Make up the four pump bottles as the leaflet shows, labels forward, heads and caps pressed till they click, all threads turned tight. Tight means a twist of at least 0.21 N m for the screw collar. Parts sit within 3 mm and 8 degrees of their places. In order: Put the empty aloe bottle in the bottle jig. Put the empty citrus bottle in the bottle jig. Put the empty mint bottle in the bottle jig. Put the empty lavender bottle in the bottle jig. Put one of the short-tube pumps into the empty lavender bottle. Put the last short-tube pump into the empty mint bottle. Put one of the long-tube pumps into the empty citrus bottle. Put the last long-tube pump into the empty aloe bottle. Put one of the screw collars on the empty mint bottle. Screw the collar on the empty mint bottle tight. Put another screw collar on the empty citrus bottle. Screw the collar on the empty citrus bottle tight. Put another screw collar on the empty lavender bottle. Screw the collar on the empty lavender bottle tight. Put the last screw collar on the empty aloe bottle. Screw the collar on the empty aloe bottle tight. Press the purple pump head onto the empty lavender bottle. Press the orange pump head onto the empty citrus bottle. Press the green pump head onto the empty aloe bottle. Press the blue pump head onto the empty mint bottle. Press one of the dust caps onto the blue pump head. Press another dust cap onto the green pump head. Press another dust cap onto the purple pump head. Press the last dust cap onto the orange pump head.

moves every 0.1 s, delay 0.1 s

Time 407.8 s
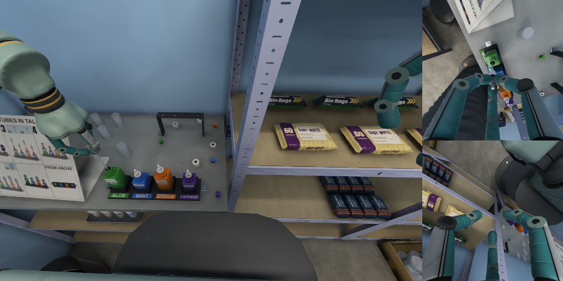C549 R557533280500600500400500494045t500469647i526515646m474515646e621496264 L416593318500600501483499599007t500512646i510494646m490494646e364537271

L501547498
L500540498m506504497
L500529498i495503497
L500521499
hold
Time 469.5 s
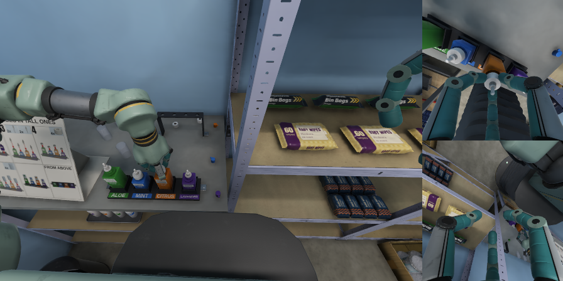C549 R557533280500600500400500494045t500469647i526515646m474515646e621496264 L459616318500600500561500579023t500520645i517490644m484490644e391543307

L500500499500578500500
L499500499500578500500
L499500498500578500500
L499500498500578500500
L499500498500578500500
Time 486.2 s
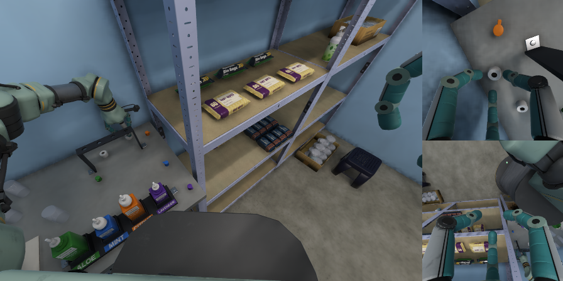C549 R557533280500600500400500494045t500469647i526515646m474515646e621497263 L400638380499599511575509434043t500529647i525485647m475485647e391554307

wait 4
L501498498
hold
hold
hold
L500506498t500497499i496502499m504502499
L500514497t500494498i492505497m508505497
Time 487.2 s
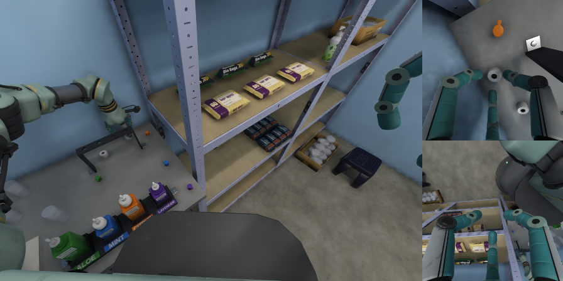C549 R557533280500600500400500494045t500469647i526515646m474515646e621497264 L400638380498599512574509434043t500529647i525485647m475485647e391554307

L500518497t500498499i497502499m503502499
L501516498t500501501i501499501m499499501
L501512499
L501508499
hold
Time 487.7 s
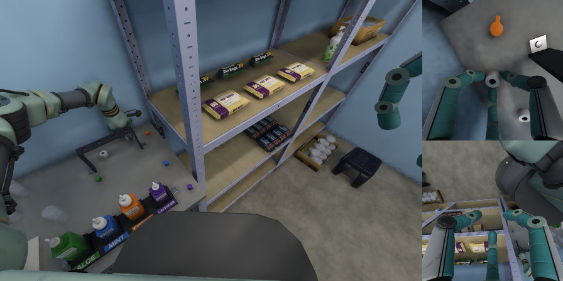C549 R557533280500600500400500494045t500469647i526515646m474515646e621497263 L401644379499599512574509434037t500527647i523487646m477487646e392558308

L500502498i501500500m499500500
hold
hold
hold
Lt500495500i495503500m505503500
hold
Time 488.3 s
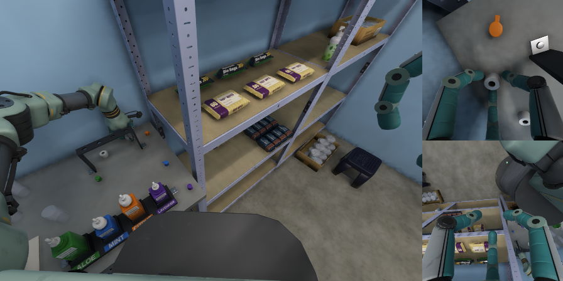C549 R557533280500600500400500494045t500469647i526515646m474515646e621497264 L401645379499599512574509434039t500527647i524486647m476486647e392558308

Lt500495500m505503500
Lt500499500i498501499m502501499
Lt500494498i492504497m508505497
Lt500488495i484509492m516509492
Lt500481491i477513486m523513486
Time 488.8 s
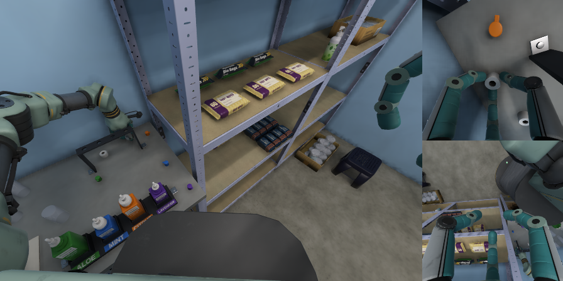C549 R557533280500600500400500494045t500469647i526515646m474515646e621497264 L401645379499599512574509434027t500522646i519489646m482489646e392558308

L500499499i478512487m522512487
L500496499t500484492i480511488m520512488
L500490499t500485493i480511489m519511489
L500478499
L500463499
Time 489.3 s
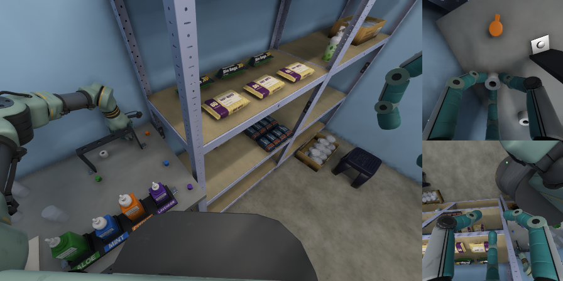C549 R557533280500600500400500494045t500469647i526515646m474515646e621497264 L400645379499599512574509434023t500520645i517491645m483490646e392558308

L500449498
L501438498i481511489
L502433497
L503432496
L506438490i481510489
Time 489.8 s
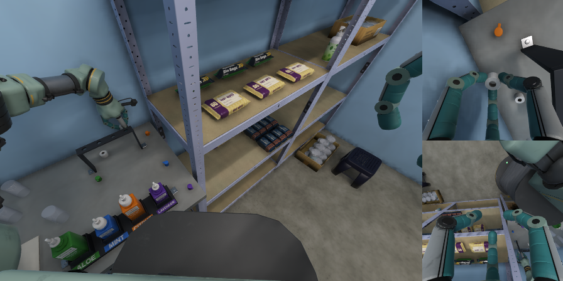C549 R557533280500600500400500494045t500469647i526515646m474515646e621497263 L401627379499599512574509434023t500520646i517491645m483490646e389547305

L513448481
L519457473499491499500
L522464470499476497500e491474485
L524472467498461496500
L527481462498452495500
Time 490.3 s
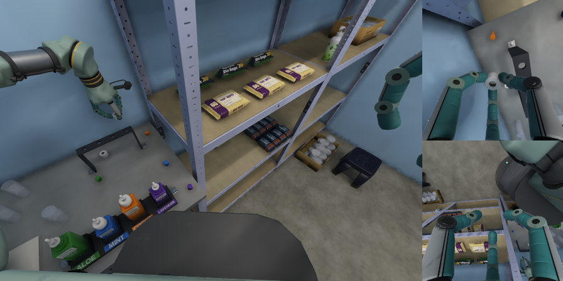C549 R557533280500600500400500494045t500469647i526515646m474515646e621497264 L405607373499599512579508440023t500520646i517491645m483490646e385535300

L530490457497448495500
L532495455498447495500
L533497454498446495500
L533498454498446495500
L533499453498446496500
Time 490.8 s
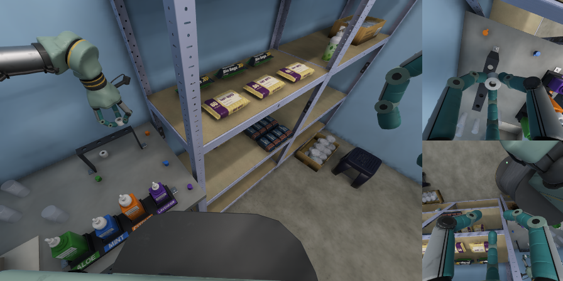C549 R557533280500600500400500494045t500469647i526515646m474515646e621497264 L417603358498600508600501501023t500520646i517491645m483490646e381531294

L533500453497446496500
L533501453497446497500
L532502454497446497500
L532503454497446498500
L532503454498445498500
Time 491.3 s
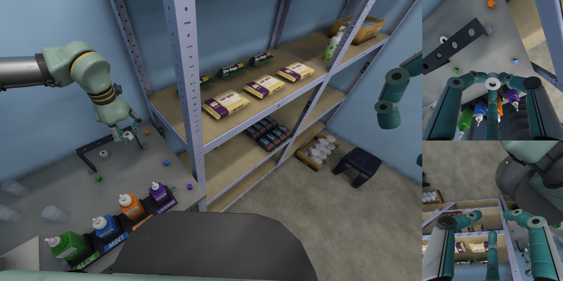C549 R557533280500600500400500494045t500469647i526515646m474515646e621497264 L430603341499600504574498567023t500520646i517491645m483490646e378532292

L533503454498445498500e504506507
L533504454498445499500
L533505454497446499500
L533506454497446499500
L532507455497447499500
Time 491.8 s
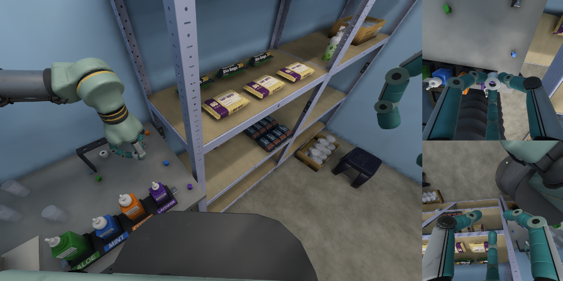C549 R557533280500600500400500494045t500469647i526515646m474515646e621497264 L443605324499600501511499599023t500520646i517491645m483490646e380535295

L530508457497449500500
L524511465497455500500
L516514475498462501500
L509516486498473500500
L504516493499484500500e504512505
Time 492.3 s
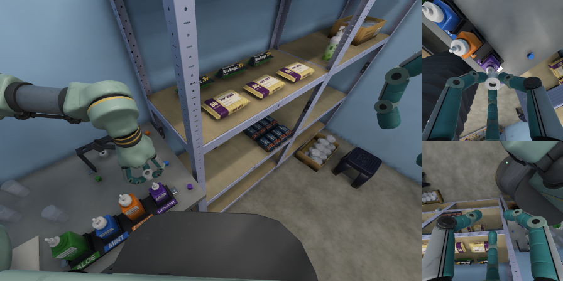C549 R557533280500600500400500494045t500469647i526515646m474515646e621497264 L454609309500600497450502586023t500520646i517491645m483490646e385541302

L502514497
L500512498
L500509498
L500506499
L500504499
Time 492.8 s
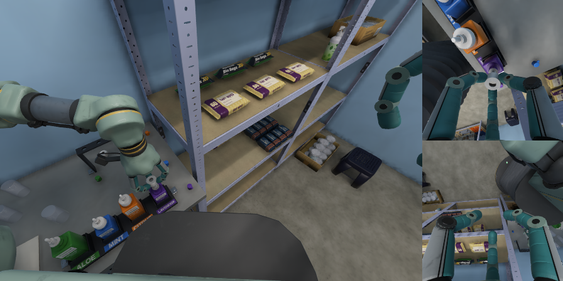C549 R557533280500600500400500494045t500469647i526515646m474515646e621496264 L455615307500600496438503578023t500520646i517491645m483490646e386545303

hold
L500501499
hold
Li480510489m518512489
hold
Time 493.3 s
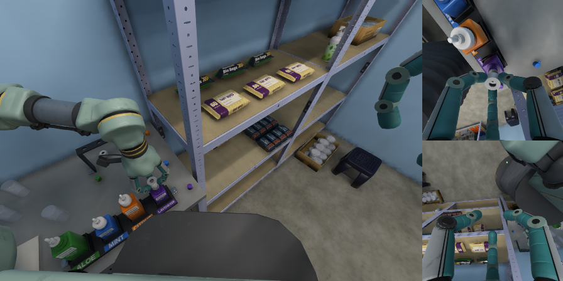C549 R557533280500600500400500494045t500469647i526515646m474515646e621496264 L455616307500600496438503579023t500520646i517491645m483490646e386546303

hold
hold
L500501499499500500500
L501504499498500500500
L501508499
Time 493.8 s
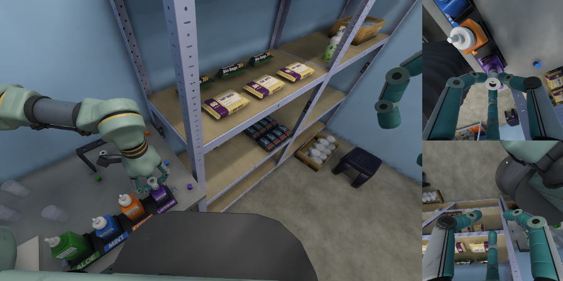C549 R557533280500600500400500494045t500469647i526515646m474515646e621496264 L455616307500600496438504579023t500520646i517490645m483491646e386546303

L501510499
L500511498
L500510498
L500508499
L500506499500501500500
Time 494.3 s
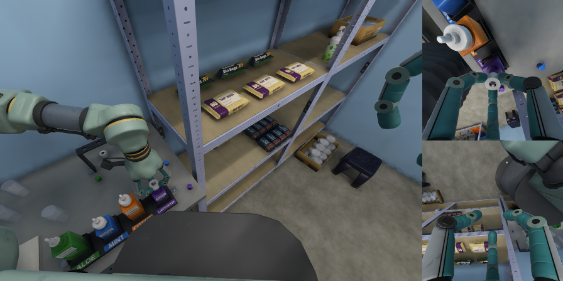C549 R557533280500600500400500494045t500469647i526515646m474515646e621496264 L455620307500600494438505578023t500520646i517490645m483491646e387549304

L500505499500504500500
L500505499500511500500
L500504498500528500500
L500503498500546500500i482511490m520511489
L499503498500561500500e513481508
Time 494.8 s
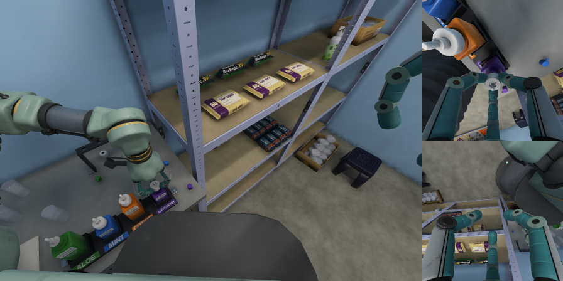C549 R557533280500600500400500494045t500469647i526515646m474515646e621497264 L455622307499600494451505587023t500520645i516490645m482491646e387550305

L499503498500566501500i482512490m522511488
L500502499500552500500
hold
hold
Lm520511488
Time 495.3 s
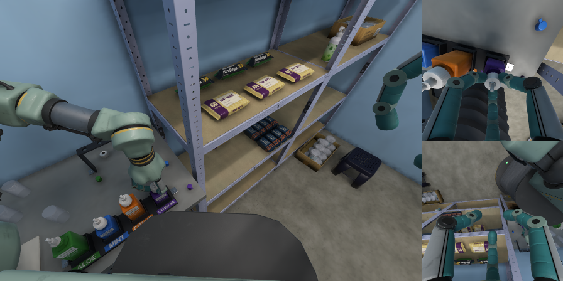C549 R557534280500600500400500494045t500469647i526515646m474515646e621497264 L455624307495600496516505599023t500520645i517490645m483491646e391544307

hold
hold
L500500499500524500500
L500500498500548500500
L500500498501569500500
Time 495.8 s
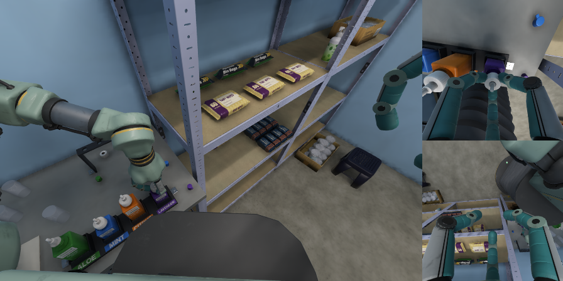C549 R557534280500600500400500494045t500469647i526515646m474515646e621497264 L455624307495600496528505596023t500520645i517490645m483491646e391543307

L500500498501577500500
L500500498500580500500e511476502
L500500498500581500500
L500500498500582500500
L499500498500582500500
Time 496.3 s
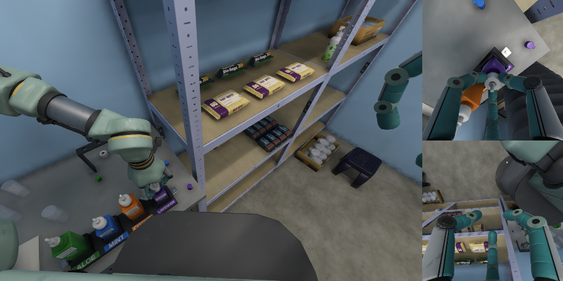C549 R557533280500600500400500494045t500469647i526515646m474515646e621496264 L455623307495600502596504527023t500520645i517490645m483490646e395535309

L499500498500582500500e506476497
L499500499500582500500
L499500499500582500500
L499500499500582500500e509475496
L499500498500582500500
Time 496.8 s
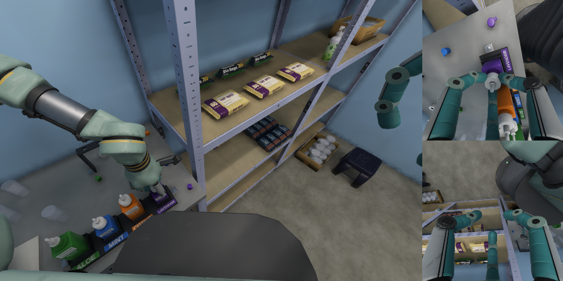C549 R557533280500600500400500494045t500469647i526515646m474515646e621496264 L455623307500600506569505428023t500520645i517490645m483490646e397526307

L499500499500581500500
L499500499500580500500
L499500499500579500500e510482497
L499500499500578500500e506489498
L500500499500576500500t500488495i484510492m517509491e502496499
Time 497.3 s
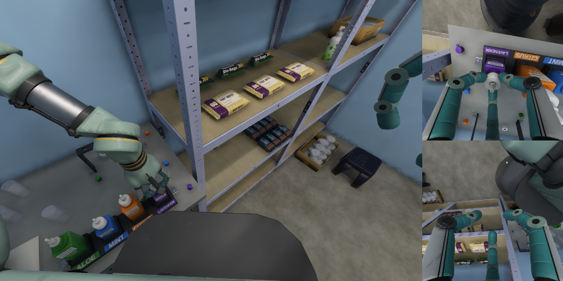C549 R557533280500600500400500494045t500469647i526515646m474515646e621497264 L455623307505600503469505405023t500520645i517490645m483490646e401516306

L500500499500558500500t500495498i493504497m507504497e499502500
Lt500501500i501500500m499500500
L500499499500514503500t500502500i502499500m499499500e500506504
L500498499500500506500t500503500i503499500m498498500
L501498498500479506500t500504500i503499500m498498500e493523507
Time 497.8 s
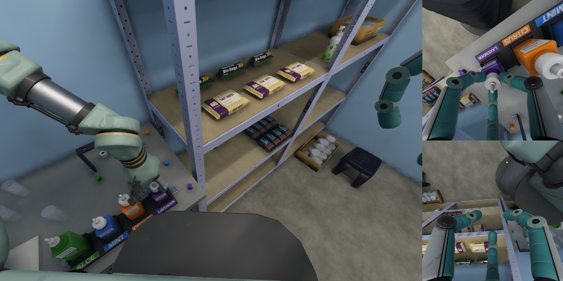C549 R557533280500600500400500494045t500469647i526515646m474515646e621496264 L455623307505600500421504439028t500522646i519489646m481490646e401515305

L501498499500456504500t500505500i506497500m494496500e475544503
L500499498500437502500m495497500e463561499
L498499499500427501500t500503501i504498501
L498499499500423500500
L499499499500422500500
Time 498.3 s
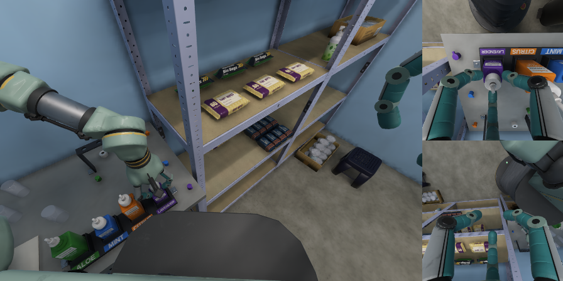C549 R557533280500600500400500494045t500469647i526515646m474515646e621496264 L455623307500600500473500404040t500528646i525486646m475486646e394530306

L500499499500422500500
L501499499500422500500
L500499499501422500500
L500499499501422500500
L500499499501422500500
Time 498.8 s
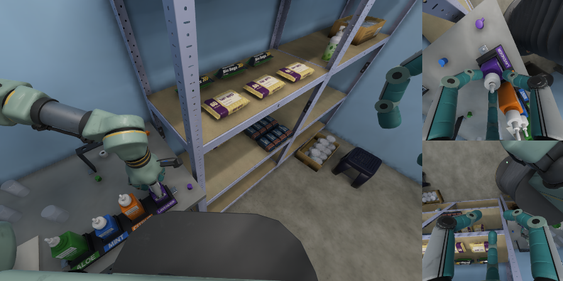C549 R557533280500600500400500494045t500469647i526515646m474515646e621496264 L455623307500600500570500428041t500529647i525486647m475486646e389541305

L500499499500421500500
L500499499500421500500
L500499499500421500500
L500499500501422500500
L500499500501422500500e496516498
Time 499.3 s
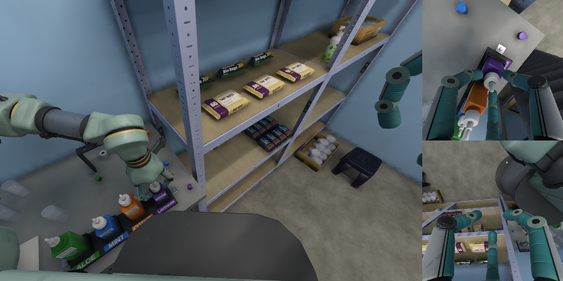C549 R557533280500600500400500494045t500469647i526515646m474515646e621496264 L455623307500600500597500525041t500529647i525486647m475486646e387550304

L500499499500422500500
L500499499500422500500
L500499499500422500500
L499499499501421500500
L499499499501421500500e499519497
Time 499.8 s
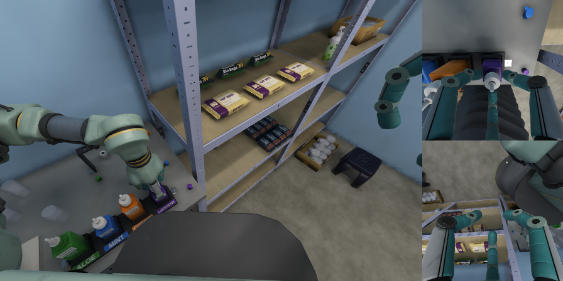C549 R557533280500600500400500494045t500469647i526515646m474515646e621497264 L455623307500600500528500596041t500529647i525486647m475486646e386557303

L499499499500421500500
L500499499500422500500
L500499499500422500500
L500499498500422500500
L500499499500422500500t500497500i497501500m501501501
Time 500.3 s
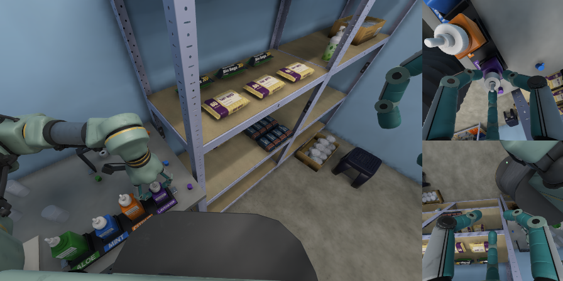C549 R557533280500600500400500494045t500469647i526515646m474515646e621496264 L455623307500600500431500572041t500529647i525486647m475486646e385565302

L500499499500422500500t500497499i497502499m502501500
L500499499500423500500t500491497i489506496m510505497
L500499498501436500500t500499500i499501500m501500500
L500499498501453500500t500494498i493504497m508504497
L500499498500473500500t500490496i487507494m513508494
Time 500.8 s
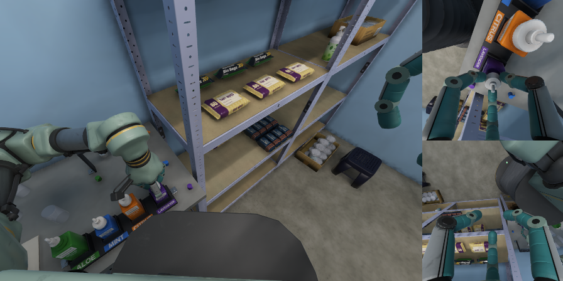C549 R557533280500600500400500494045t500469647i526515646m474515646e621496264 L455623307500600500401500483030t500523646i519489645m480488646e386574300

L500499499500486500500t500482492i478512488m522513488
Lm519512489
hold
hold
hold
L500500499500524500500
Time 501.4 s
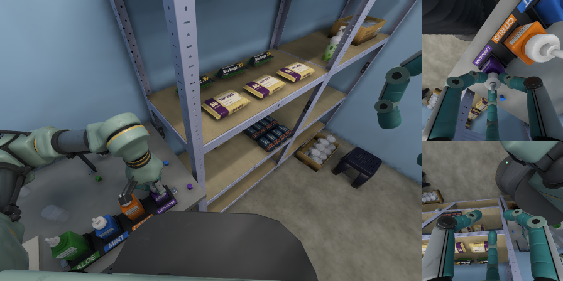C549 R557533280500600500400500494045t500469647i526515646m474515646e621496264 L455623307500600500406500466023t500520645i517491644m483490644e387577300

L500501499500549500500
L500501499500569500500
L500500499500577500500
L500500499500580500500
L499500499500581500500
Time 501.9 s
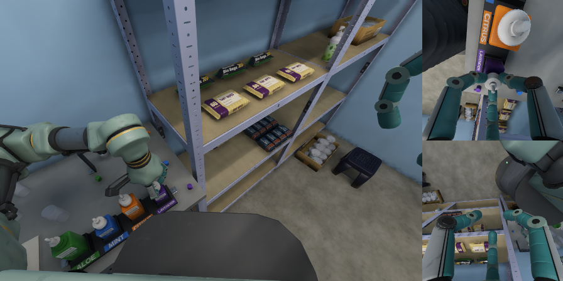C549 R557533280500600500400500494045t500469647i526515646m474515646e621496264 L455623307500600500403500523023t500520645i516491644m483490644e386572301

L499500499500582500500
L500500499500582500500
L500500499500582500500e501474504
L500500499500582500500
L500500499500582500500
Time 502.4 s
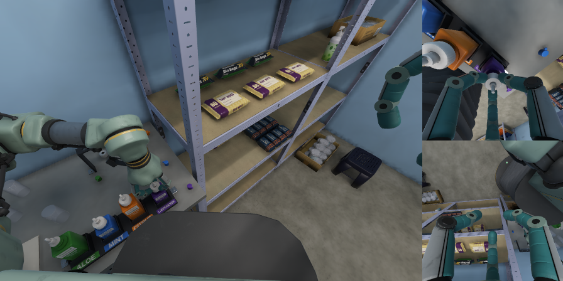C549 R557533280500600500400500494045t500469647i526515646m474515646e621496264 L455624307500600500475500597023t500520645i516491644m483490644e385562302

L500500499500582500500
L500500499500582501500
L500500499500582501500
L500500499500582501500
L500500499500581500500
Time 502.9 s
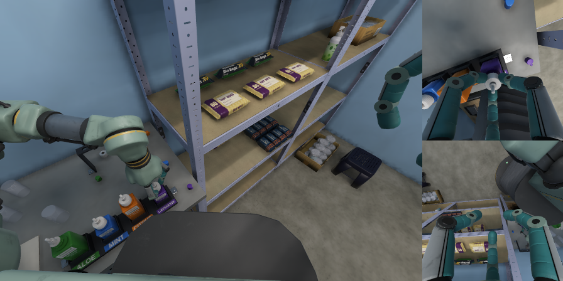C549 R557533280500600500400500494045t500469647i526515646m474515646e621497264 L455624307500600500575500567023t500520645i516491644m483490644e386553304

L500500499500581500500e505476503
L500500499500582500500
L500500499500582500500
L500500499500582501500
L500500499500582501500
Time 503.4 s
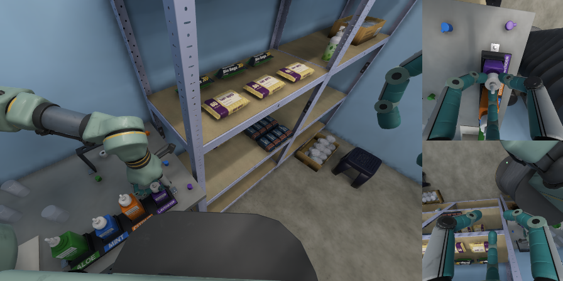C549 R557533280500600500400500494045t500469647i526515646m474515646e621497264 L455624307500600500594500465023t500520645i516491644m483490644e388544305

L500500499500582501500
L500500499500582500500
L500500499500582500500e512476503
L500500498500582500500i482511489m519510489
L500500498500582500500
